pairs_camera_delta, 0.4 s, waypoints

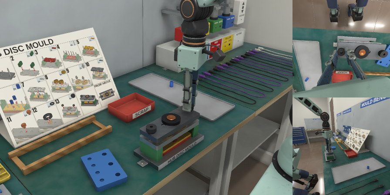R 131 14 913, 0 89 46, -45 41 -79, 27. Base. Camera 561, 0 -89 -46

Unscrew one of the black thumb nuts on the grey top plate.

position x=+0 y=+0 z=+0 rotation rx=+0.0 ry=-33.4 rz=-17.5 grip=-9 | base forward=+0 left=+0 turn_left=+0.0
